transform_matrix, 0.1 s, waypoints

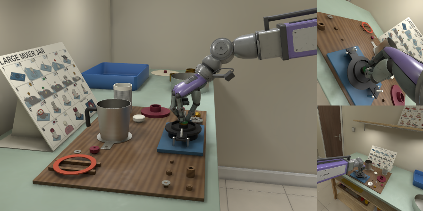R 655 4 83, 3 -5 -100, 91 42 1, 5, tips 15 37 121, 23 57 122, 6 56 121, -9 32 78, -18 32 71. Base. Camera 600 928 406, 14 -94 -30, -99 -15 2
matrix: -0.416 0.909 0.032 0.655 0.907 0.418 -0.048 0.004 -0.057 0.009 -0.998 0.083; gripper: 0.005; thumb: 0.015 0.037 0.121; index: 0.023 0.057 0.122; middle: 0.006 0.056 0.121; ring: -0.009 0.032 0.078; little: -0.018 0.032 0.071
base: 0.000 0.000 0.000

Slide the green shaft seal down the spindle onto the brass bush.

matrix: -0.420 0.908 0.016 0.653 0.907 0.420 -0.036 0.003 -0.039 0.000 -0.999 0.071; gripper: 0.006; thumb: 0.015 0.037 0.122; index: 0.024 0.058 0.122; middle: 0.006 0.059 0.123; ring: -0.009 0.031 0.078; little: -0.017 0.033 0.070
